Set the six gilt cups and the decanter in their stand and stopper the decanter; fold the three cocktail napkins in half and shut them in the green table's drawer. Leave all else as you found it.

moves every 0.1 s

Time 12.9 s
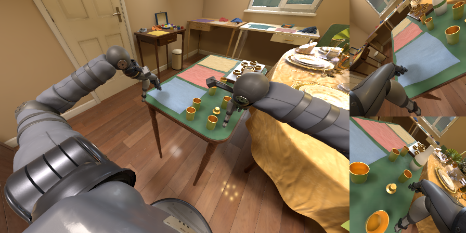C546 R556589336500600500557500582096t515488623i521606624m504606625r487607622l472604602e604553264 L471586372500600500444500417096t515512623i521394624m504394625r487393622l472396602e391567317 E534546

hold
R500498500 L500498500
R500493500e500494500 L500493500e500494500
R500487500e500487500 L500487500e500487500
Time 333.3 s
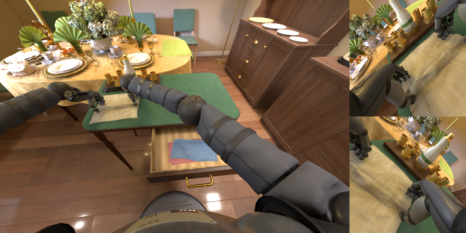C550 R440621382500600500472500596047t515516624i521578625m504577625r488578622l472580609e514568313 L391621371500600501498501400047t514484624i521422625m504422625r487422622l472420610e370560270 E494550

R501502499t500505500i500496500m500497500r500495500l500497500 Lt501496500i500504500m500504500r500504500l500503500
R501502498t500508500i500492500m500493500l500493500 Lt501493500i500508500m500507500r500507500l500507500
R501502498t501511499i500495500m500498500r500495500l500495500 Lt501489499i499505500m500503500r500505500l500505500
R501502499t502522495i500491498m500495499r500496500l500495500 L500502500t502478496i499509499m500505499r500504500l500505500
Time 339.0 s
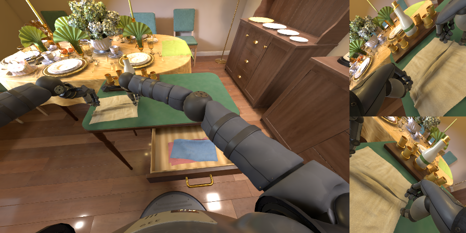C550 R440618380500600500472500596031t515524625i521570625m504570625r488571622l472573610e518566316 L391613367500600500498500400000t515452621i523445626m504453624r487449622l472448609e368557266 E494550

Lt500502500i500502499m499497501
L500501500500501500500t500505501i500499500m499494502r500497500l500497501
R499499499501501500500 L500502501501501500500t499515502i501491501m499488502r500491500l499490501
L499502501501501500500t500522502i500485501m499484502r500488500l499486501
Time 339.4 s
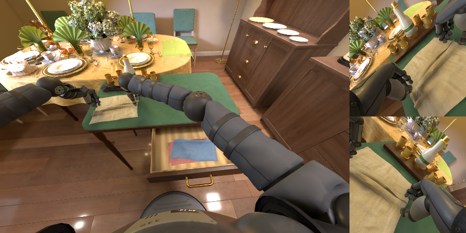C550 R440618380500600501473499596031t515524625i521570625m504570625r488571622l472573610e518566315 L391614367500600501497501400005t515462623i523440627m503444626r487444622l471441610e368557266 E494550

R499499499501501500500 L499502501501501500500t500520501i499486500m500486500r500485500l500486500
R499499499 L499503502501501500500m501488499r500490500l501491500
R499499499501501500500 L500503502501501501500t500505500i499497499r500493500l501493499
R499499499 L500503501501501501500
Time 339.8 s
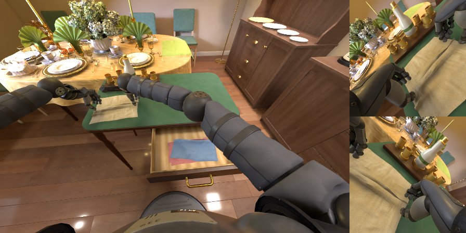C550 R440618379500600502474498597031t515524625i521570625m504570625r488571622l472573610e517566315 L390615368499600502496502400033t515477623i522429626m503430625r487431622l472429609e368558266 E494550

R499499499501501500500 L500503501501501500500t500500501
R499498499 L500503501501501500500i499501500
R499498498501501500500 L500502502501501500500t500499501i499501499m501501500
R499499499 L500501501501501500500
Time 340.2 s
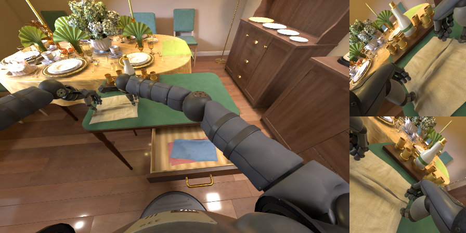C550 R439617379500600504475497597031t515524625i521570625m504570625r488571622l472573610e517565315 L390616368500600503494503400032t515477624i521430625m504430625r487430622l472427609e368559266 E494550

Lt500499500
L500500500
hold
L500500500
R500502500 L500502500
R500504500 L500504500
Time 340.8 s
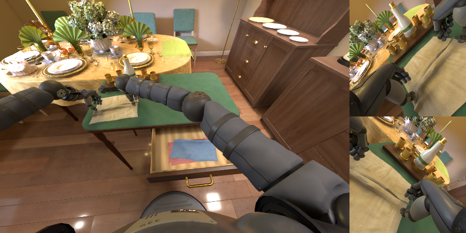C550 R439618379500600504475497597031t515524625i521570625m504570625r488571622l472573610e517566315 L390617368500600504494504400031t515476624i521430625m504430625r487430622l472427609e368559266 E494550

R500505499 L500506500
R500505499 L500507500
R501505500 L500507500
R501506500 L500506500
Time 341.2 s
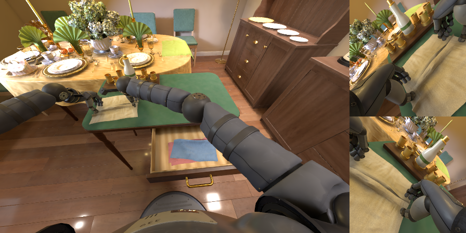C550 R439620379500600504475496597031t515524625i521570625m504570625r488571622l472573610e517567315 L390620369500600504494504400031t515476624i521430625m504430625r487430622l472427609e368560266 E494550

R500506500 L500506500
R500505500 L501506499
R500505500 L501505499
L500505500
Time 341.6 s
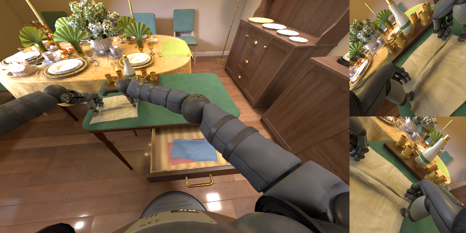C550 R439621379500600504475496597031t515525625i521570625m504570625r488571622l472573610e516567315 L390621369500600504494504400030t514475624i521430625m504430625r487430622l472427609e368561267 E494550

Rt500499500
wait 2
Lt502502501
Rt501497500i500501500m500501500r500501500l500501500 Lt502504501i500498500m500498500r500497500l500498500
R500505500t501487500i500510500m500510500r500509500l500509500 L500505499t502514500i500489500m500489500r500489500l501492500
R501504498t501479499i500516500m500515500r500514500l501513500 L500505498t502522500i500485500m500484500r500486500l500485500
